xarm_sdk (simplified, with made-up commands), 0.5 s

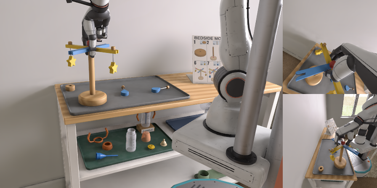R 606 243 231, -1 1 -100, 91 -42 -1, 23, tips 22 42 176, 33 93 177, 10 80 178, -14 60 80, -31 59 73. Camera -208 819 431, 62 -69 -36, -73 -68 4
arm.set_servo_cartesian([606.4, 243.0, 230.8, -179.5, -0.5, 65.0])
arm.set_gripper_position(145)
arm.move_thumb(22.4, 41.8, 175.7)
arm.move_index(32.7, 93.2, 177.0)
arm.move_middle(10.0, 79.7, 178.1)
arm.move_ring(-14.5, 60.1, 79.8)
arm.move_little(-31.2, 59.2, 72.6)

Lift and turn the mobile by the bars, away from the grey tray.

arm.set_servo_cartesian([607.1, 241.4, 230.1, -179.5, -0.5, 64.9])
arm.set_gripper_position(53)
arm.move_thumb(23.5, 54.8, 172.7)
arm.move_index(32.7, 88.2, 176.0)
arm.move_middle(9.0, 71.7, 175.1)
arm.move_ring(-13.5, 61.1, 78.8)
arm.move_little(-32.2, 59.2, 72.6)
